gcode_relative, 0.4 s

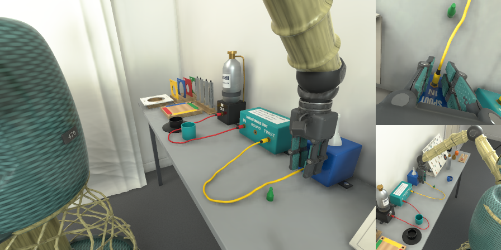R 809 -25 55, 1 -5 -100, -40 92 -5, 28. Camera 540 -441 365, -6 92 -39, 100 3 -7

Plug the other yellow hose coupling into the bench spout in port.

G91 G1 X-11.6 Y-2.7 Z39.1 A0.2 B-0.7 C-0.1 S27.5
